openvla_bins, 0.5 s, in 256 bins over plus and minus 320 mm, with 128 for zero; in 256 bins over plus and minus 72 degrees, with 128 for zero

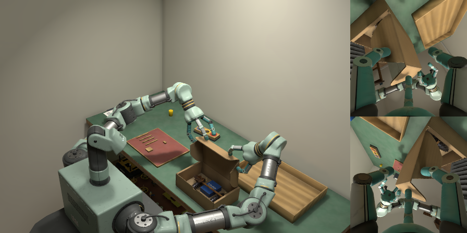R 266 180 1604, -43 33 84, -78 34 -52, 64, tips 0 -44 146, 35 18 145, -33 18 145. L 136 96 1737, 45 89 -4, 76 -36 54, 90, tips 0 55 147, 46 -25 147, -45 -26 147. Base. Camera 2016, 2 -85 -52

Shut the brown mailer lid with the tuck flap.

122 130 128 137 125 132 161 128 121 129 140 136 130 118 134 130 125 133 124 121 132 122 139 128 127 128 128 128 128 128 128 128 128 128 128
